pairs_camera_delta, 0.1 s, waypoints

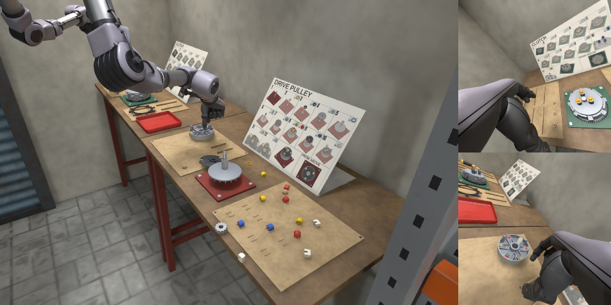R -83 -114 1156, -13 83 54, 30 -48 82, 27, tips 15 17 124, 23 76 126, 5 43 74, -11 40 66, -27 38 59. L -674 -538 1589, 0 86 50, -46 44 -77, 96, tips 15 12 123, 26 -105 124, 5 -106 125, -16 -106 122, -40 -102 103. Base. Camera 594, 0 -87 -50

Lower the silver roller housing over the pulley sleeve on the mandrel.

R: position x=-15 y=-17 z=+63 rotation rx=-0.1 ry=-30.2 rz=-16.9 grip=-1 thumb thumb_x=+0 thumb_y=+0 thumb_z=+0 index index_x=-1 index_y=+0 index_z=+0 middle middle_x=+0 middle_y=+0 middle_z=+0 ring ring_x=+0 ring_y=+1 ring_z=+0 little little_x=+0 little_y=+0 little_z=-1 | L: position x=+0 y=+0 z=+0 rotation rx=-0.1 ry=+0.1 rz=+0.0 | base forward=+0 left=+0 turn_left=+0.0
